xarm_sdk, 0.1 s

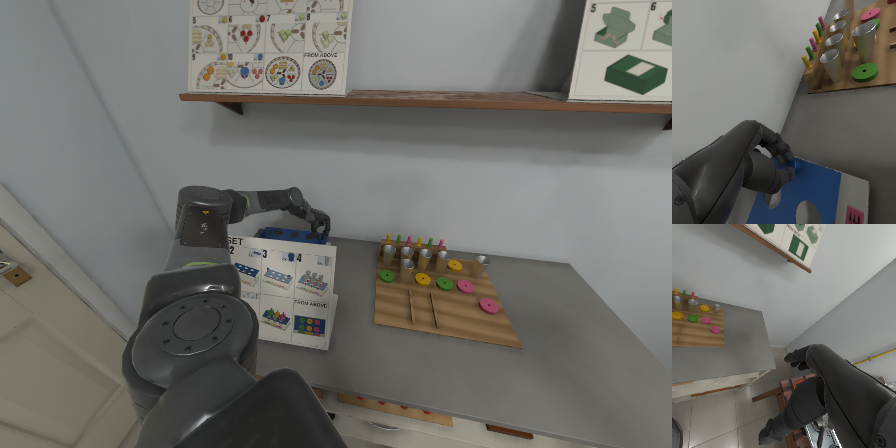R 351 -234 587, 0 0 -100, 100 0 0, 96, tips 15 -12 123, 21 106 124, 4 106 125, -13 107 122, -28 104 102. L 444 643 109, 1 1 -100, -100 8 0, 7, tips 15 -36 124, 24 -58 126, 6 -59 127, -10 -40 66, -22 -39 60. Base. Head 50 35. Camera 46 69 665, 52 63 -58, 77 -64 0
right.set_servo_cartesian([350.6, -233.9, 587.1, -179.8, -0.2, 90.1])
right.set_gripper_position(850)
right.move_thumb(15.0, -12.0, 123.1)
right.move_index(21.1, 105.7, 124.2)
right.move_middle(4.0, 106.3, 125.3)
right.move_ring(-12.5, 106.7, 121.6)
right.move_little(-28.1, 104.4, 102.2)
left.set_servo_cartesian([443.8, 642.6, 109.4, -179.7, 0.3, -94.4])
left.set_gripper_position(62)
left.move_thumb(14.8, -36.3, 124.3)
left.move_index(23.5, -57.6, 125.6)
left.move_middle(6.2, -59.1, 126.7)
left.move_ring(-9.8, -40.3, 65.8)
left.move_little(-21.7, -39.2, 59.5)
base.move(0.0, 0.0, 0.0)
head.move(50.4, 35.5)

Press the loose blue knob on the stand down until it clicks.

right.set_servo_cartesian([351.9, -231.9, 587.4, -179.8, -0.2, 90.1])
left.set_servo_cartesian([451.3, 635.2, 143.1, -179.8, 0.2, -91.9])
left.set_gripper_position(264)
left.move_thumb(14.8, -24.3, 124.3)
left.move_index(23.5, -69.6, 125.6)
left.move_middle(6.2, -75.1, 126.7)
left.move_ring(-9.8, -40.3, 65.9)
left.move_little(-21.5, -39.3, 59.6)
base.move(0.0, 0.1, 0.0)
